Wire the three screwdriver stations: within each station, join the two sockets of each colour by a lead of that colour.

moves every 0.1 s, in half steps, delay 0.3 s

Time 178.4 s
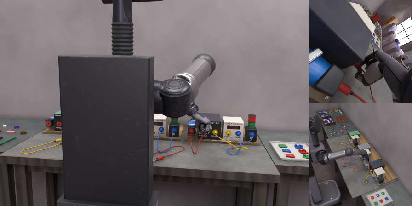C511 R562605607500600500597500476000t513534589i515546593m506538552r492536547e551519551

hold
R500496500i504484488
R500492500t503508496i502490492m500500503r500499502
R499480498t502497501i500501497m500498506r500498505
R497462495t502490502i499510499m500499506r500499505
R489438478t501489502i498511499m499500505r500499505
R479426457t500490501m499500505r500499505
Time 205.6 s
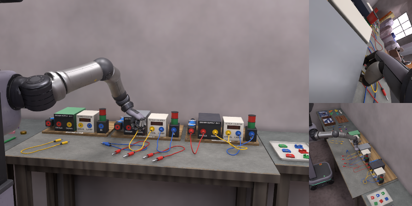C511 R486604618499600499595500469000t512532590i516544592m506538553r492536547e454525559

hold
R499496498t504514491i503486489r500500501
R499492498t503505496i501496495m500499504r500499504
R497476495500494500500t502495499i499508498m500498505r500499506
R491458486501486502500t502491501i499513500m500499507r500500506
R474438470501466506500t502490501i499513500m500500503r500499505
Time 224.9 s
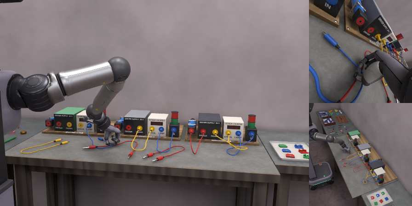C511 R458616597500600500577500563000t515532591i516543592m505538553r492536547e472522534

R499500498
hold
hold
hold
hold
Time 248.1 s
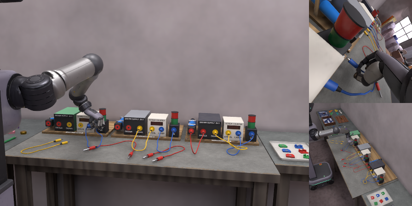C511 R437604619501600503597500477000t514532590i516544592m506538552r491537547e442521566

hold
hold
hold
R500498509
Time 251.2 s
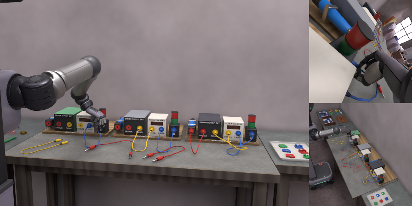C511 R437603625500600503597500477000t514532590i516546592m506537556r491535550e440523568

R382458440497530499500i500499500
R366478436497536499500
R362492436498538501500
R360512437496540502500
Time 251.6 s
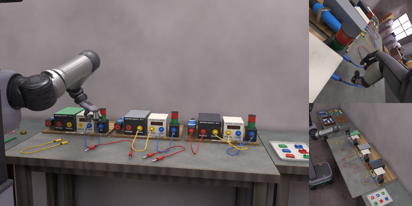C511 R429594620500600503595501470012t514522590i514557591m506537561r491534555e438517567

R366528439496538502500
R386548449496532502500
R412562461498526501500
R445564474499518503500
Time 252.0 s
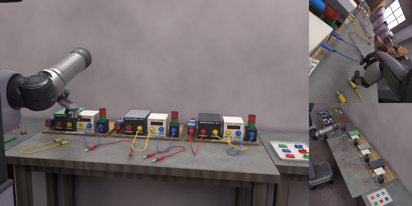C511 R407592609501600502587500451011t514523590i514556591m506537562r491534555e429516570

R468556484
R487542491501506502500
R494528496500502500500
R499516498
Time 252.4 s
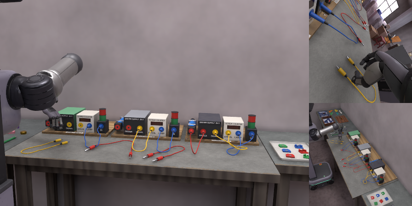C511 R391601602501600500578500437011t514523590i515556591m506537562r491534555e420522574

hold
hold
R499500498
hold
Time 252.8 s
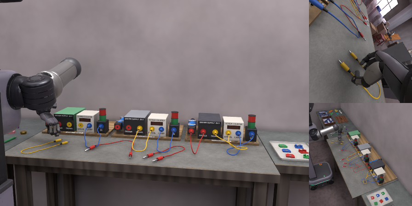C511 R389607601500600500576500435011t514523590i515556591m506537562r491534555e418526575

hold
R497512504500502500500
R495524509
R495536512
R496538511500502500500
R497532508
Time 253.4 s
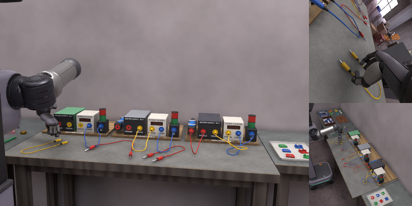C511 R389608601500600500576500435011t514523590i515556591m506537562r491534555e418527575

R499522503
hold
hold
hold
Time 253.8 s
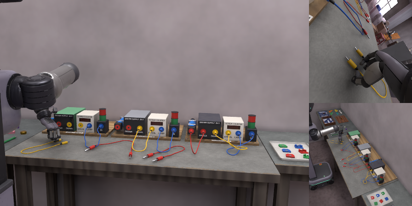C511 R388614603500600500575500434011t514523590i515556591m506537562r491534555e415531576

hold
hold
Rt500505500i500495500
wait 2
R500498500i500495500
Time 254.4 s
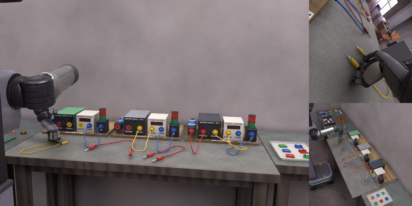C511 R389616603500600500575500434011t514523590i515556591m506537562r491534555e415533576

Ri500495500
Rt500501500
Rt500502500i500495500
Rt501504500i501495500
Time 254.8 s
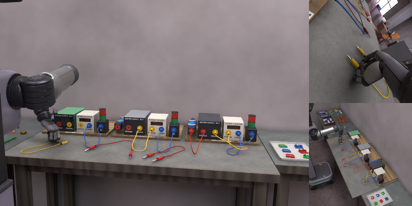C511 R389615603500600500575500434004t514527591i515551592m506537562r491534555e415532576

Rt500504500
Rt500502499i500498499
Rt501506496i501494495m500499498r500500498
Rt502510494i502490493m500500497
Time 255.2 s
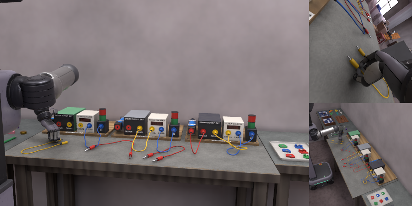C511 R389615604500600500575500434000t514529591i516545592m506537562r491534555e415532576

Rt502511494i503490493r500500497
Rt501512494i502489494m500500497
Rm500500497r500500498
Rt502511494r500500498
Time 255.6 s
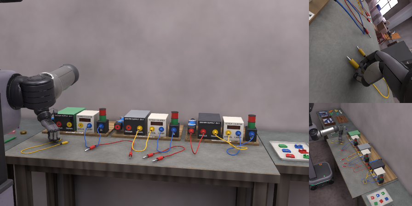C511 R389615604500600500575500434000t515531590i516544591m506537560r491534554e415532576

Rt502512494i502489492m500500497r500500498
hold
Rm500500498r500501498
Rm500500498r500501498
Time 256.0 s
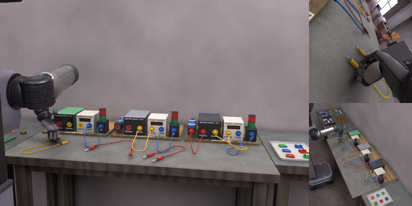C511 R389615604500600500575500434000t514531590i516544592m506537557r491534551e415532576

hold
hold
Rm500501499r500501499
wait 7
R500486500500498500500
R500466500500492500500
R502434504500478500500
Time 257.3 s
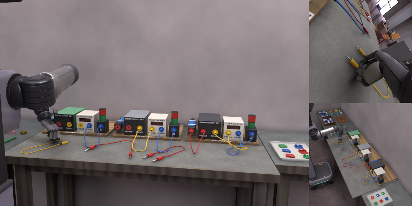C511 R389615604500600500575500434000t514531590i516544592m506538553r491536548e415532576

R506412508500464500500
R518422538500446500500
R531448567498434501500
R533486586498436501500
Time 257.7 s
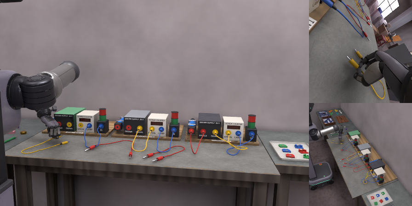C511 R389609604500600500580500439000t514531590i516544592m506538553r491536548e416529576

R528510589498448501500
R516520570500466500500
R508518549502480499500
R502510528
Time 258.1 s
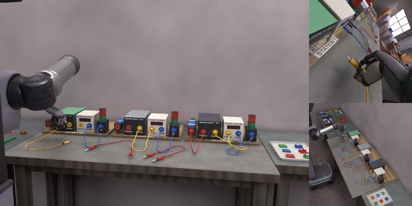C511 R393601615499600499595500470000t514531590i516544592m506538553r491536548e417523574

R502504513
hold
hold
hold
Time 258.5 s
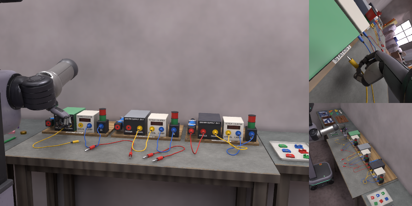C511 R395604623500600499598500481000t514531590i516544592m506538553r491536548e415527575

R498498505497500499500
R499496512497502499500
R499496516
R501498520498502501500
R501498520
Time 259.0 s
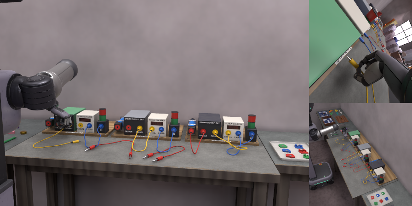C511 R395604624500600499598500481000t514531590i516544592m506538553r491536548e414527576

R503498519
R500498513
hold
R500498504
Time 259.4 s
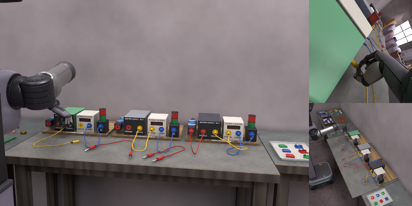C511 R396604627499600497598500480000t514531590i516544592m506538553r491536548e412530576

hold
hold
hold
R500498509t503515492i503486490r500501499
R499498516t503515491i503485489
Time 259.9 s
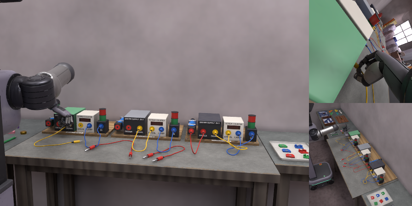C511 R396604628499600497598500480000t514531590i516544592m506538553r491536548e411531576

R500498522
R498498523t503516491
R499496525
R500498527
hold
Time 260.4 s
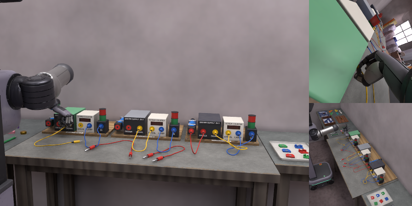C511 R395604630499600497598500480000t513532590i516544592m506538553r491537547e409532576

hold
R498498519
hold
R502500513
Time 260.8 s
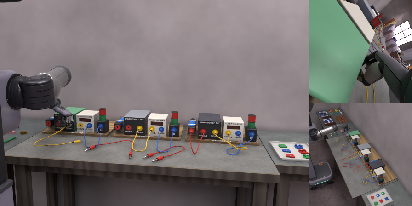C511 R396604631499600497598500480000t513533590i516545593m506538553r491537547e407535576

R503500505i504482487
R503500501
R504500498
hold
R502500499
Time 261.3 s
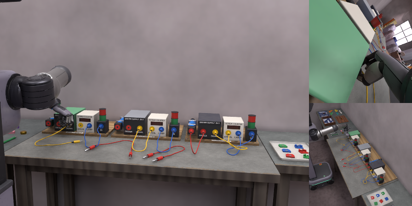C511 R396604631499600497598500480000t513533590i516545593m506538553r491537547e408534576

hold
hold
hold
R500498500t503513491i503485489m500500501r500499501
R499494498t502504496i501495495m500499504r500498503
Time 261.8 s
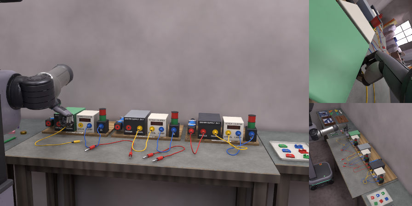C511 R396604631499600497598500480000t513533590i516544592m506538553r491537547e409533577

R501480493500504500500t501494499i499507498m499498507r500498505
R504462485501510502500t501490501i499512500m499499505r500497506
R513442463502524504500t501490501i499513500r500499506
R525434437504540509500t500494501i499508501m500500502
R539442407508560512500i499502500m500500504
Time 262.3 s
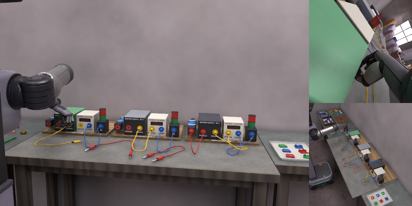C511 R396603630499600497598500479000t514530589i516547590m505536558r491535550e410532576

R551460386510574515500m500500503
R558490372512584516500i500499500
R558516372513586514500
R546546389512578512500
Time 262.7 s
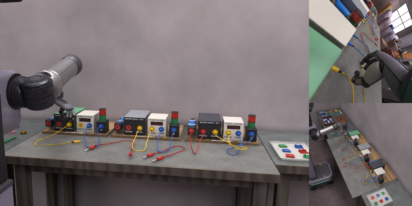C511 R400593620494600502590506457012t514522591i514557592m505536561r491534555e420523574

R532564415509566509500
R518570447507548505500
R508560471504532503500
R503544488
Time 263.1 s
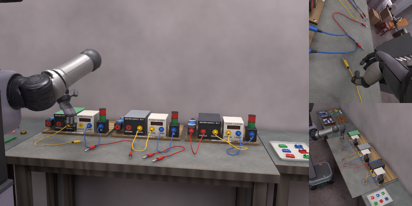C511 R409596601490598514561517423011t514522591i514557592m505536562r491534555e441517565

R500528496
R499516498501502502500
R499508498
hold
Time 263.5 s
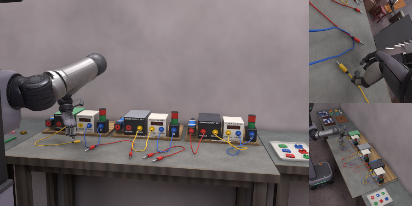C511 R411606597491598518546520413011t514522591i514557592m505536562r491534555e446520563

hold
hold
R496510511488500493500
R494524523475502485500
R490536529469502482500
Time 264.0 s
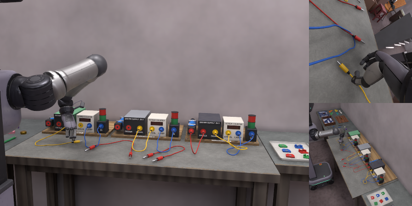C511 R411608596490598518545521413011t514522591i514557592m505536562r491534555e447522564

R489538528472502485500
R493530517482502491500
R495520507
hold
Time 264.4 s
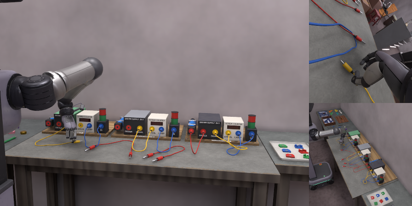C511 R411611599496600508545509411011t514522591i514557592m505536562r491534555e440526569

hold
hold
hold
hold
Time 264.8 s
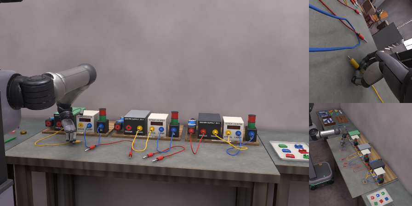C511 R410615601500600500545500411011t514522591i514557592m505536562r491534555e434531572

Rt500505500i500495500
hold
Ri501495500
Ri501495500
Ri501495500
Rt500501500i500495500
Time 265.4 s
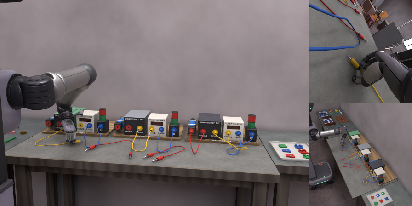C511 R410615601500600500545500411007t514525591i515553592m505536562r491534555e434532572

Rt500502500i500495500
Rt500503500i500495500
Rt501504500i501495500
Rt500500499i500499499
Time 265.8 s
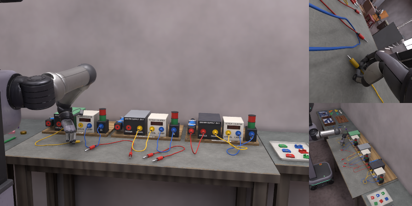C511 R410615601500600500545500411002t514527591i516548592m505536562r491534555e434531572

Rt501505497i501495496m500500499r500500499
Rt501510495i502490494m500500498r500500497
Rt502513493i503488492m500500497
Rm500500497
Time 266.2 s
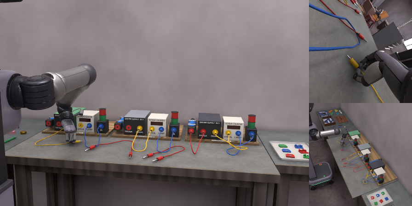C511 R410615601500600500545500411000t514529591i516545593m505536562r491534555e434531572

Rm500500497r500500498
Rm500500497r500500498
Rr500500498
Rm500500497r500500498
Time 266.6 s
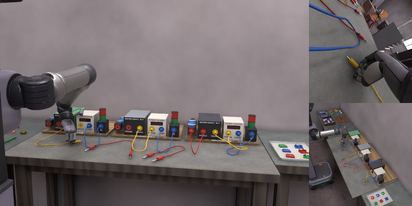C511 R410615601500600500545500411000t515530590i516543591m505536559r491534553e434531572

hold
Rm500500498r500501498
hold
Rm500501498r500501498
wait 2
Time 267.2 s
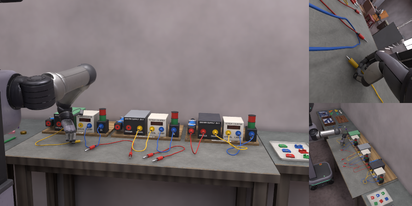C511 R410615601500600500545500411000t515530590i516543591m505536554r491534549e434531572

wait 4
R499486498499496498500
R499470498499490498500
R498446501499474498500
R497428504502456499500
R494418514502434499500
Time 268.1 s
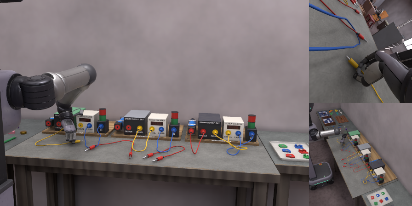C511 R410615601500600500545500411000t515530590i516543591m505537553r491535547e434531572

R491422527502418499500
R490454552501408497500
R493492572501408497500
R499518580499420498500
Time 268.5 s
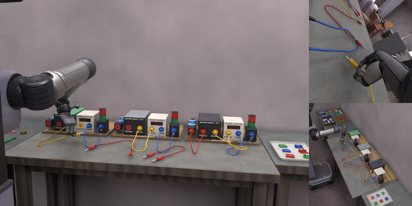C511 R410605602500600501563500422000t515530590i516543591m505537553r491535547e434524571

R504526576500436500500
R506522557500458500500
R504514540502476499500
R502508521
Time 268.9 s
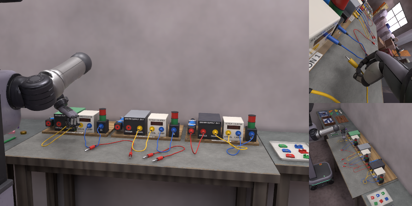C511 R409601612501600501593500463000t515530590i516543591m505537553r491535547e429521571

hold
R499500503
hold
hold
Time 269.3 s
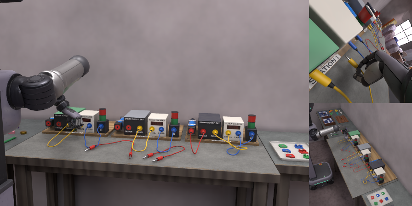C511 R410604620501600501598499481000t515530590i516543591m505537553r491535547e427523573

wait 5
R500498504504500500500
R501498511509500500500
R502498517
R501498520
R501498520
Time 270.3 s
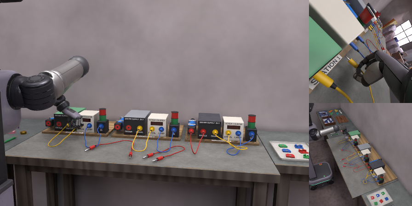C511 R410604621501600502598500481000t515530590i516543591m505537553r491535547e427524573

R501498520
hold
R499498507
hold
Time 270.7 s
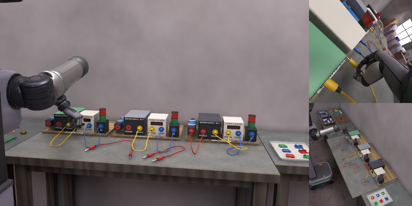C511 R411604624501600505598500481000t515530590i516543591m505537553r491535547e426524573

hold
hold
R500500509t502514493i503487492r500501499
R499498516t502515491i503486490
